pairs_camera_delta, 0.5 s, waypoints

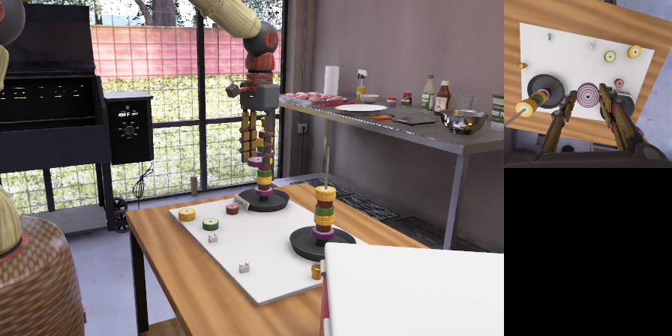R 14 -30 1052, -2 96 29, -67 -23 71, 49. Camera 487, 1 -96 -29

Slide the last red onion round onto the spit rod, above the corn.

position x=+129 y=-79 z=-106 rotation rx=-0.2 ry=+0.1 rz=-0.2 grip=-5
